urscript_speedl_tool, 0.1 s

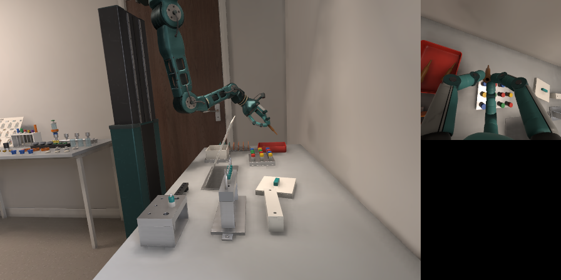R 270 146 1166, 59 72 -37, -45 -8 -89, 9, tips 0 -21 152, 7 4 151, -8 4 151. Base. Camera 317, -1 18 98, 100 7 0

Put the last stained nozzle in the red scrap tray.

speedl(in_tool([-0.050, -0.231, -0.001, 0.42, 0.25, -0.53]), a=5)
rq_move(255)
set_thumb([0.000, 0.000, 0.000])
set_index([0.000, 0.000, 0.000])
set_middle([0.000, 0.000, 0.000])
set_base([0.000, 0.000, 0.00])
